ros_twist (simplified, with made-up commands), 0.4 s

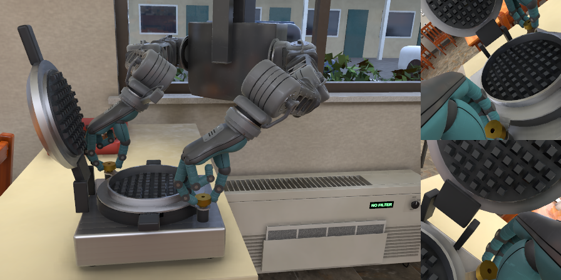R 696 16 967, 0 0 -100, 64 -77 0, 21, tips 14 28 124, 24 64 125, 6 64 125, -10 43 56. L 740 273 968, 0 0 -100, -55 84 0, 21, tips 17 -29 124, 23 -65 125, 6 -65 125, -10 -42 56. Base. Camera 1284 560 1261, -85 -43 -29, -46 89 2

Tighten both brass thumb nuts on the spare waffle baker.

right_twist: {linear: {x: 0.003, y: 0.000, z: 0.000}, angular: {x: 0.00, y: -0.01, z: 0.51}}
right_gripper: {position: 0.025}
right_thumb: {thumb_x: -0.008, thumb_y: -0.065, thumb_z: 0.019}
right_index: {index_x: 0.004, index_y: 0.033, index_z: 0.009}
right_middle: {middle_x: 0.001, middle_y: 0.030, middle_z: 0.009}
right_ring: {ring_x: 0.000, ring_y: 0.000, ring_z: 0.000}
left_twist: {linear: {x: 0.001, y: 0.000, z: 0.001}, angular: {x: 0.00, y: 0.00, z: 0.50}}
left_gripper: {position: 0.025}
left_thumb: {thumb_x: -0.002, thumb_y: 0.061, thumb_z: 0.019}
left_index: {index_x: 0.002, index_y: -0.031, index_z: 0.005}
left_middle: {middle_x: 0.001, middle_y: -0.032, middle_z: 0.010}
left_ring: {ring_x: 0.000, ring_y: -0.001, ring_z: -0.002}
cmd_vel: {linear: {x: 0.000, y: 0.000}, angular: {z: 0.000}}
